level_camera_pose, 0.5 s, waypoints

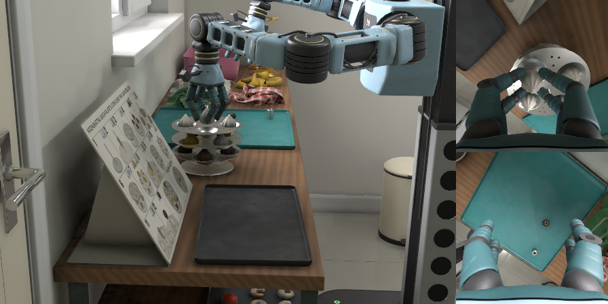R 53 343 2095, -29 94 -19, -53 0 85, 112, tips 18 -66 131, 19 66 131, -19 66 131, -19 -66 131. L -48 407 1601, 0 100 1, -77 0 63, 18, tips 19 17 130, 19 -17 130, -19 -17 130, -19 16 130. Base. Camera 564, 0 30 95, 100 -1 0
R513586774471594481447500585112t500500500i500500500m500500500r500500500 L488602650500600501423500563018t500500500i500500500m500500500r500500500 B500500500

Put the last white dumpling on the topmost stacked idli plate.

R513586774471594481447500585111i500500501m500499500 L488606650501600500423501563015t500499500i500502500m500502500r500498500
